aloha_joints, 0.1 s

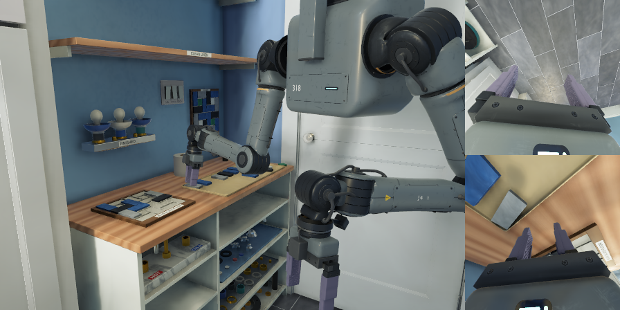R joints 10 0 80 101 -6 -102 -76, 204 -630 53, 16 0 -99, -3 100 0, 45. L joints -28 16 -16 131 12 -95 9, 267 219 55, 9 5 -99, 2 100 5, 94. Torso joints 535. Base. Camera 677 685 465, -45 -87 -21, -89 46 0
[-0.497, 0.274, -0.282, 2.280, 0.205, -1.662, 0.156, 1.00, 0.180, 0.005, 1.388, 1.760, -0.096, -1.774, -1.322, 0.48, 0.535, 0.000, 0.000, 0.000]

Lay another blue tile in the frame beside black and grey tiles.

[-0.497, 0.274, -0.283, 2.280, 0.205, -1.663, 0.158, 1.00, 0.164, 0.028, 1.490, 1.761, -0.062, -1.775, -1.310, 0.48, 0.535, 0.000, 0.000, 0.000]
